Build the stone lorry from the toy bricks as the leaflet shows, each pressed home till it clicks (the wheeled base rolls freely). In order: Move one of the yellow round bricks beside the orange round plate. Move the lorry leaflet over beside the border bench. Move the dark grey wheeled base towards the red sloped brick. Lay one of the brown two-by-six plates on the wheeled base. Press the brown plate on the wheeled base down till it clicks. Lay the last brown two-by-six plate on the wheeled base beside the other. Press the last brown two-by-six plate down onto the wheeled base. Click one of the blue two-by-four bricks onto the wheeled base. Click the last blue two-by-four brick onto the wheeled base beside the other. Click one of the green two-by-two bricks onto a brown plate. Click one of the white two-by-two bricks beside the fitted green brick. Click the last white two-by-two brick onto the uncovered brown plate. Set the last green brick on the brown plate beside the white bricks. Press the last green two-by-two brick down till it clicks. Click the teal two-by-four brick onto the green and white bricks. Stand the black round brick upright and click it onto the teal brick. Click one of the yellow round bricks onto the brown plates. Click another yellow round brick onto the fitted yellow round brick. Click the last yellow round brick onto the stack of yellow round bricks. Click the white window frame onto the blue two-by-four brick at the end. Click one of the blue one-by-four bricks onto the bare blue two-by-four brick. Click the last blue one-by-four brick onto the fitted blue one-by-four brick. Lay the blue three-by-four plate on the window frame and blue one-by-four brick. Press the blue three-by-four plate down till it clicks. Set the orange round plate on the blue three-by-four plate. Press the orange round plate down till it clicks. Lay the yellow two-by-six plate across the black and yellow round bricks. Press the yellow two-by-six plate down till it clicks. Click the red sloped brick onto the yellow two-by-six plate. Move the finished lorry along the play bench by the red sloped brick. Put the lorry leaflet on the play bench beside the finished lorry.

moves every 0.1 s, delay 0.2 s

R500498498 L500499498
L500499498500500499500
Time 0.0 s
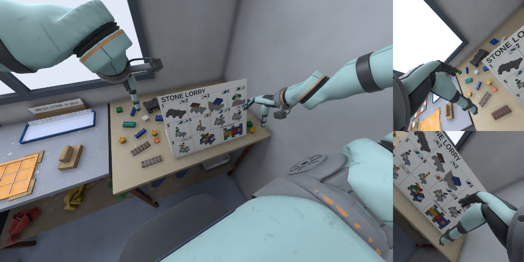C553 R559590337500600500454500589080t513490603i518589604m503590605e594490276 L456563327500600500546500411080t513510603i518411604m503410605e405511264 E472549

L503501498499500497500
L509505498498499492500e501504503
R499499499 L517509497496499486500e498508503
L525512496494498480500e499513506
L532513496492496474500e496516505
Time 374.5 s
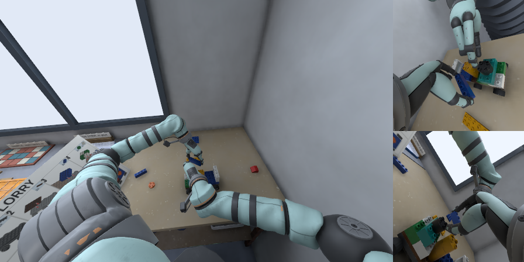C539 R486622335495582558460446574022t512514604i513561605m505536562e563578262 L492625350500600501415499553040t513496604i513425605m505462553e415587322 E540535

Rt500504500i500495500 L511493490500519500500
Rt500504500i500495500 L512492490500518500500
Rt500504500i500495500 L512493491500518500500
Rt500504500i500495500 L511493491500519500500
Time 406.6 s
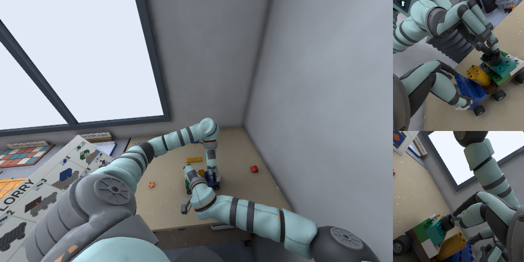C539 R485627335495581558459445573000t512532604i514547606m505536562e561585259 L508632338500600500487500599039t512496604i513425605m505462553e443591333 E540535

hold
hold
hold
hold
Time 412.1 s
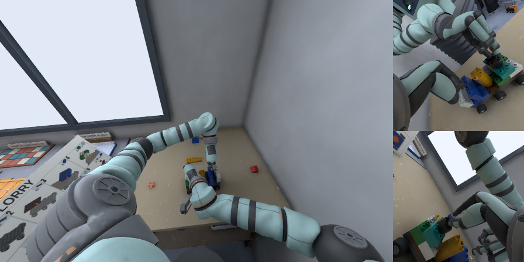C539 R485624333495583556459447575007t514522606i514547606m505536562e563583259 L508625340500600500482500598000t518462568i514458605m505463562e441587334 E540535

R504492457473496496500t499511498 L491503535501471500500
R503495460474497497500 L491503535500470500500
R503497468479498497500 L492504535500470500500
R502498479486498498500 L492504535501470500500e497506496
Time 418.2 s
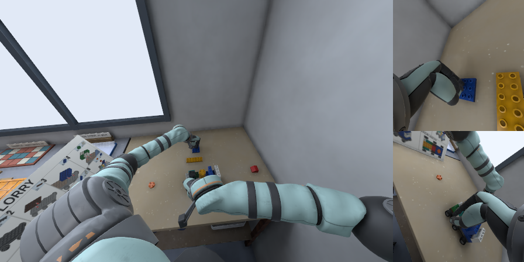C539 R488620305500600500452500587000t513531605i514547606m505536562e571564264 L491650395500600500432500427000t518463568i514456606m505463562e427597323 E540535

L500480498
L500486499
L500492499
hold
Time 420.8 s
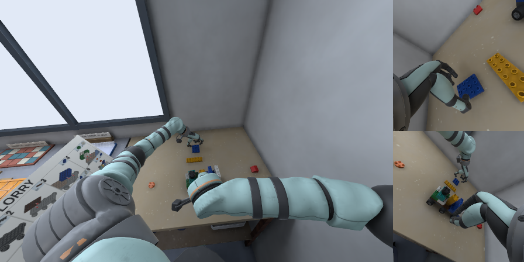C539 R500613306500600500508500600000t513531605i514547606m505536562e570556265 L490647396501600499402500480029t513489594i513432596m505464562e436593329 E540535

R507498499500510499500 Lt500502499i500498500m500500501
R503498499 Lt500497500i500503499m500500499
R501498499501501500500 L500498498500500500500t500494499i501506498m500500497
Lt500503499i500497498m500500501
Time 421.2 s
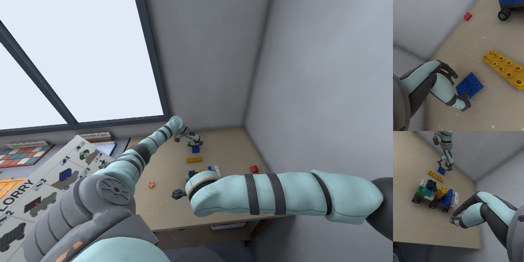C539 R505612307500600500533500594000t513531605i514547606m505536562e569552265 L490648396500600500400500491026t513487594i513434595m505463561e439592331 E540535

R500499499500500500500 Lt500505498
hold
hold
R500498498 L500501499t500503501i500498501
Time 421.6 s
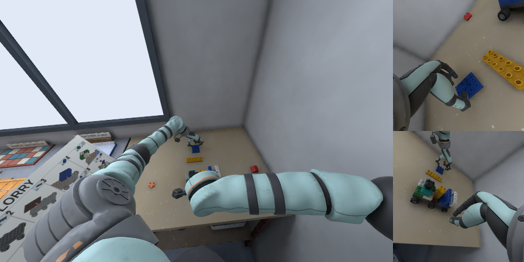C539 R506612307500600500534500594000t513531605i514547606m505536562e569552266 L490648396500600500400500491025t513487593i513434593m505463561e439592331 E540535

L500504499
L501509498
L501512498
L500510498
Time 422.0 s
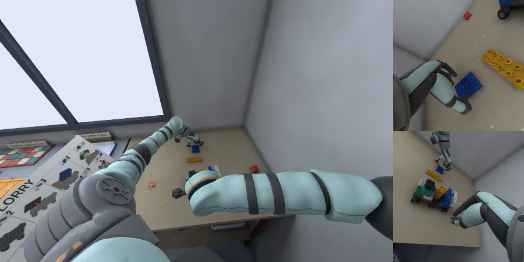C539 R506612307500600500534500594000t513531605i514547606m505536562e569552266 L490650396500600500400500491034t513492593i513429593m505463562e440592331 E540535

L500507498
hold
Lt501500501
Lt500496498i500503498
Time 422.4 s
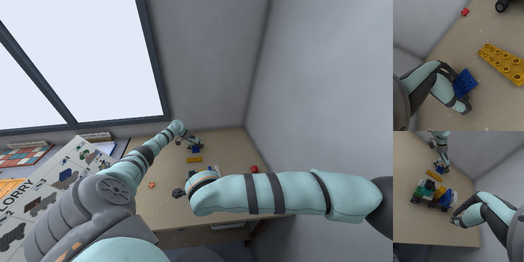C539 R506612307500600500534500594000t513531605i514547606m505536562e569552266 L490655396500600500400500490035t513493593i513429594m505463562e442594330 E540535

Lt500494498i500505498
hold
Li500504499
Lt500500499i500501499
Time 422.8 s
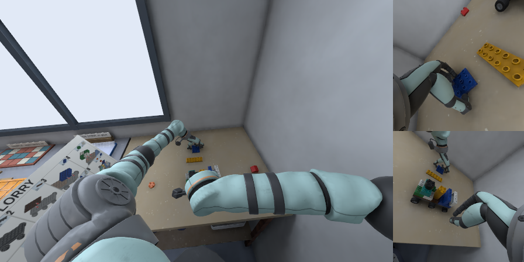C539 R506612307500600500534500594000t513531605i514547606m505536562e569552266 L490655396500600500400500491030t513490592i513431592m505463562e443594330 E540535

Lt500497500i500503499m500500497
hold
Lt500495499i500505499
Lm500500497
hold
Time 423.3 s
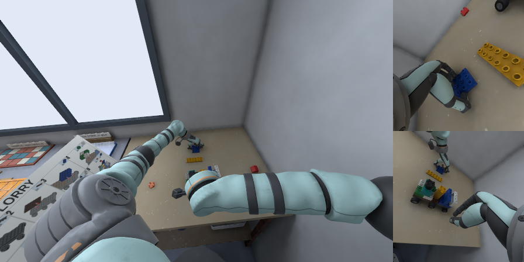C539 R506612307500600500534500594000t513531605i514547606m505536562e569552266 L490655396500600500400500490028t513489591i513433591m505463560e443594330 E540535

Lm500500497
Lm500500497
L500496498
L500492498
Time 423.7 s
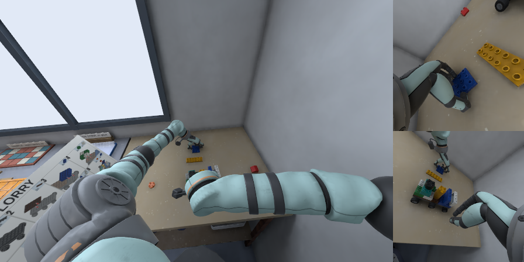C539 R506612307500600500534500594000t513531605i514547606m505536562e569552266 L490655396500600500400500491027t513487591i513433591m505463557e443594330 E540535

L501485497
L502479494
L507475481
L513474466
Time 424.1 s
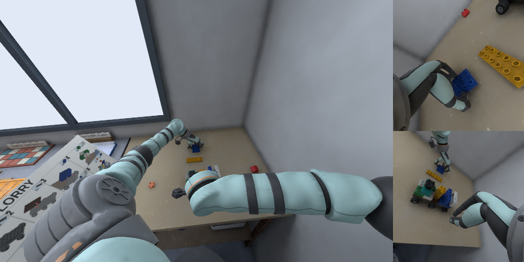C539 R506612307500600500534500594000t513531605i514547606m505536562e569552265 L490653396500600500400500491026t513487591i513433591m505463555e440593330 E540535

L516474458500499500500
L517474454
L518476453
L518478453499500499500
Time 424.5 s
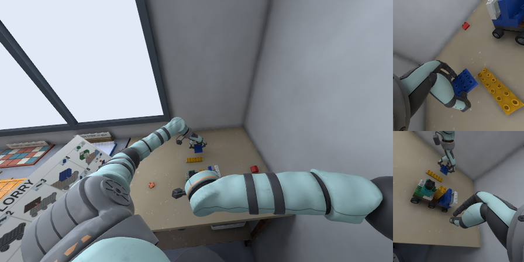C539 R506612307500600500534500594000t513531605i514547606m505536562e569552266 L495642384499600501401500490026t513487591i513433591m505463555e428593326 E540535

L518479452499499499500
L519480452
L519482451e496499498
L519484452e500502499
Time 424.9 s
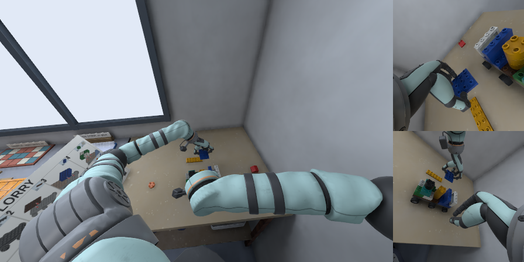C539 R506612307500600500534500594000t513531605i514547606m505536562e569552266 L503632364500600501401500489026t513487591i513433591m505463555e419590323 E540535

L517489457499499500500e503504499
L514495465
L508503479
L503509491
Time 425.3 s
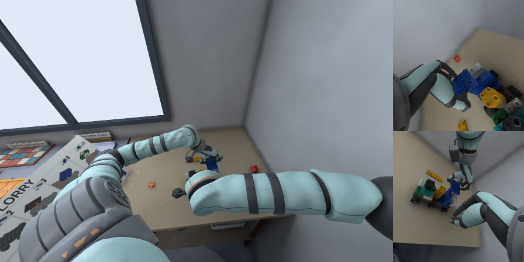C539 R506612307500600500534500594000t513531605i514547606m505536562e569552266 L511626344500600500401500488026t513487591i513433591m505463555e418590323 E540535

L501507498
hold
hold
hold
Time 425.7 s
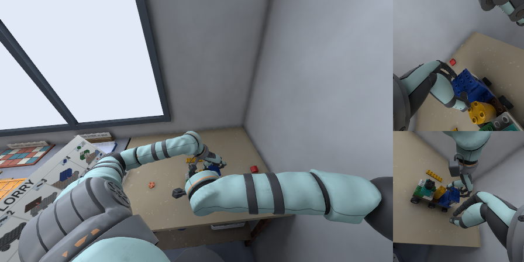C539 R506613307500600500534500594000t513531605i514547606m505536562e569552266 L513629339500600500401500487026t513487591i513433591m505463555e419593322 E540535

hold
L500499500496501499500
L500499501493501498500
L500499501495500499500
hold
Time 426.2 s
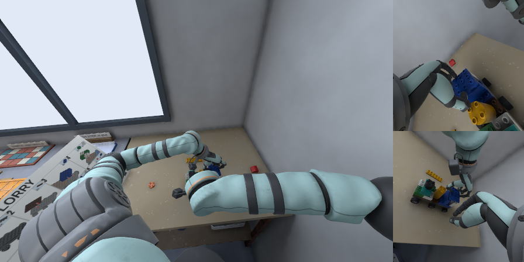C539 R506613307500600500534500594000t513531605i514547606m505536562e569552266 L513630339501600496401500488026t513487591i513433591m505463555e419593322 E540535

L500501498
L500503498
L500503499
L500501499
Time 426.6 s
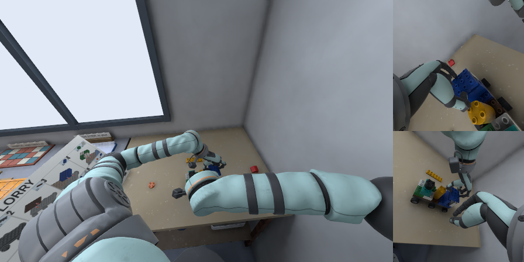C539 R506613307500600500534500594000t513531605i514547606m505536562e569552266 L513630339501600493401501488026t513487591i513433591m505463555e419593322 E540535

L500500498
hold
hold
hold
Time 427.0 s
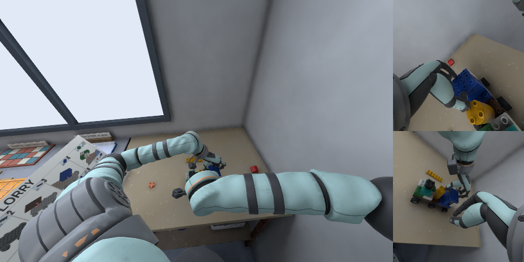C539 R506613307500600500534500594000t513531605i514547606m505536562e569552266 L513631339502600493401501488026t513487591i513433591m505463555e419593321 E540535

hold
Lt500499500i500502500
Lt501500500i500501500
Lt500501500i500499500
Lt500502500i500498500
Lt499503500i500497501
Lt500502501
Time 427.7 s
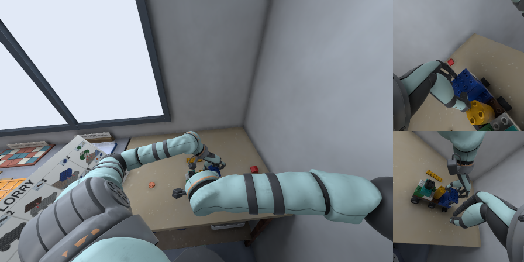C539 R506613307500600500534500594000t513531605i514547606m505536562e569552266 L513631339501600493401501488027t513488591i513432591m505463555e419593321 E540535

Lt500502501
Lm500500504
L500496499m500500505
L500492499t500501500m500500505
L500489499501500497500m500500504
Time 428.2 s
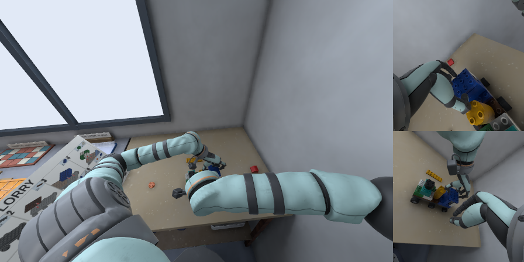C539 R506613307500600500534500594000t513531605i514547606m505536562e569552266 L513631339501600493401501488031t513491591i513430592m505463557e419593321 E540535

L499488498504499491500
L497489498506499487500
L497489498506499486500e485513478
L498491498505499488500
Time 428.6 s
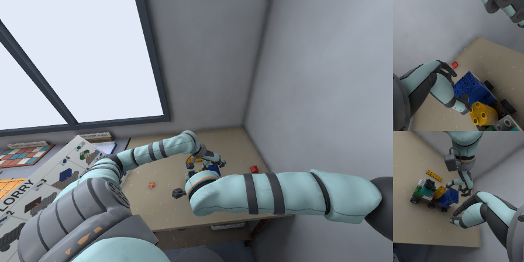C539 R506613307500600500534500594000t513531605i514547606m505536562e568552266 L513627339510599496401510488032t513492591i513430592m505463562e417593320 E540535

L499493499504499491500
L499495499502499494500
hold
hold
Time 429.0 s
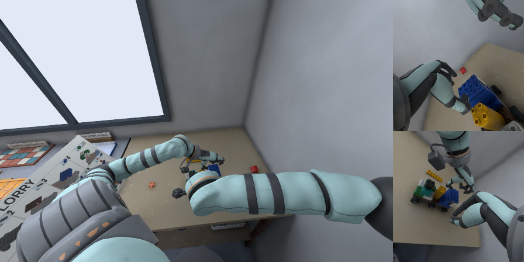C539 R506613307500600500534500594000t513531605i514547606m505536562e569552266 L512624339526596503404527487032t513492591i513430592m505463562e412597312 E540535

hold
hold
hold
L500499499
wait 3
Lt504498501i500497501m500500501
Lt523486504i500485504m500501513
Lt541468498i503466500m498476538
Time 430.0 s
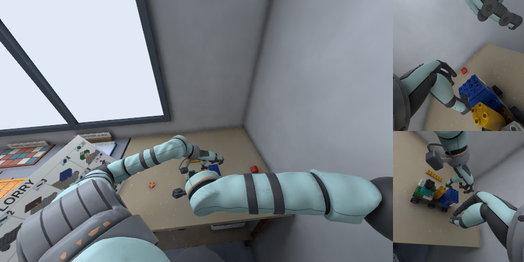C539 R506613307500600500534500594000t513531605i514547606m505536562e569552266 L512624339528596503405528487032t513492591i513430592m505463562e411598311 E540535

Lt542451485i505458491m498432537
Lt523442472i507470489m499414513
Lt497448470i507485491m501433490
Lt485467480i505494495
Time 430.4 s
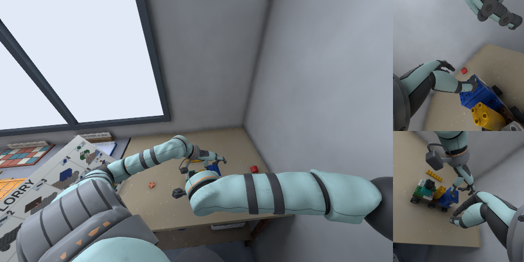C539 R506613307500600500534500594000t513531605i514547606m505536562e569552266 L512624339528596503405528487030t544473595i514405596m504456590e411598311 E540535

Lt488486493i502500500m500494494
Lt493503504i495518515m499518510
Lt494517510i492545524m499560511
Lt486529510i493567518m501577486
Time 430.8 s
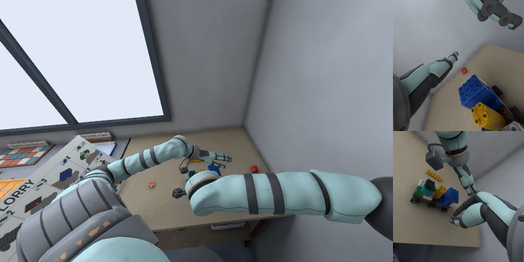C539 R506613307500600500534500594000t513531605i514547606m505536562e569552266 L512624339528596503405528487023t551415563i522382584m504376591e411598311 E540535

Lt476537502i498560507m502563463
Lt475533495i501536498m504530461
Lt483520496
Lt492510497
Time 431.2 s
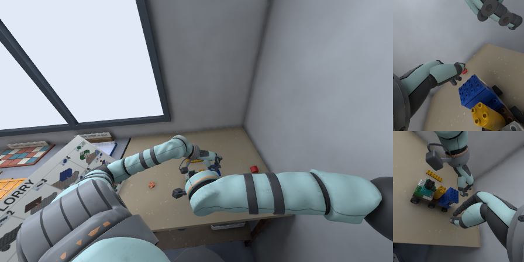C539 R506613307500600500534500594000t513531605i514547606m505536562e569552266 L512624339528596503405528487000t536440573i513445608m504455584e411598311 E540535

Lm500501497
L501499499i500503499
L501501498501501500500t499501499
L500503498t499501499
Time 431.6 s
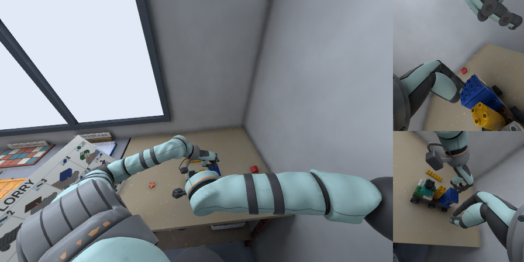C539 R506613307500600500534500594000t513531605i514547606m505536562e569552266 L512624339528596503405528487000t520461569i514457605m506463563e411598311 E540535

L500505499t499501499
L500505499t498501500
L500505498
L500506498i500501500
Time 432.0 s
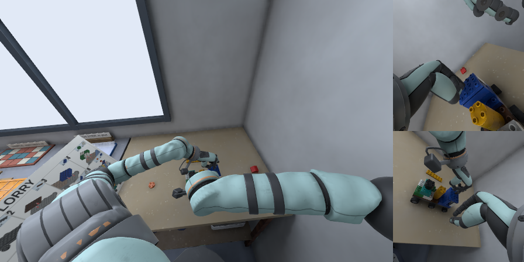C539 R506613307500600500534500594000t513531605i514547606m505536562e569552266 L512626339528596504405528488000t519462568i514460605m505463562e411599310 E540535

L500509499
L500509500
L499511499
L500511499
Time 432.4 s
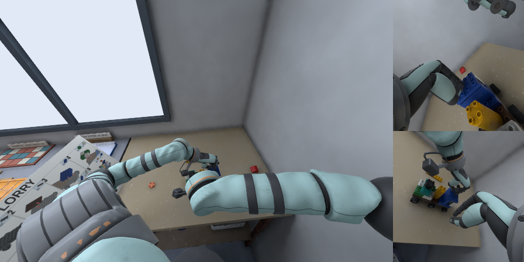C538 R506613307500600500534500594000t513531605i514547606m505536562e569552266 L513628340528596504405528488000t518463568i514460605m505463562e411600310 E540535

Li500499500
L500508500
L500504500
L500499499
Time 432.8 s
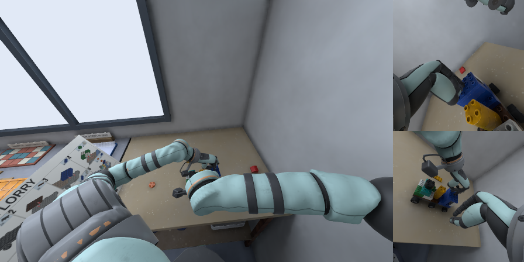C538 R506613308500600500534500594000t513531605i514547606m505536562e569552267 L513629340529596504405529488000t517463568i514460605m505463562e412601310 E540535

L500494499
L500490499i500498501
L500486498
L500487498e500497503
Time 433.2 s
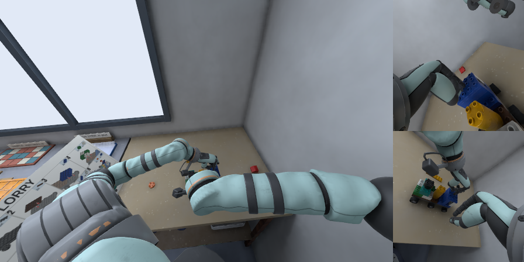C539 R506613307500600500534500594000t513531605i514547606m505536562e569552266 L512628339528596504405528488000t517463568i515461604m505463562e411599310 E540535

L500492498
hold
hold
hold
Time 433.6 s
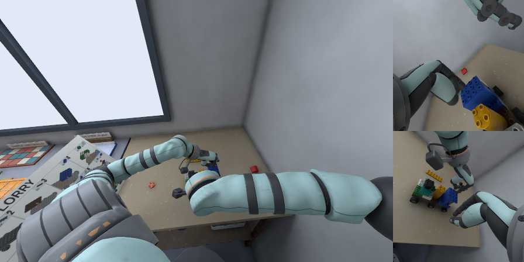C539 R506612307500600500534500594000t513531605i514547606m505536562e569552266 L512624339528596504405528488000t517463568i515460605m505463562e411598311 E540535

hold
L500493498
L500487498
L500484499
L500485499
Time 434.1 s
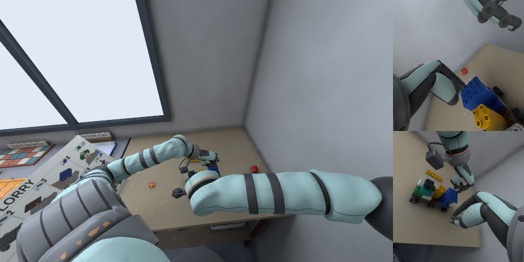C539 R506612307500600500534500594000t513531605i514547606m505536562e569552266 L512624339528596504405528488000t517463568i515460605m505463562e411597311 E540535

L500490499
hold
hold
hold
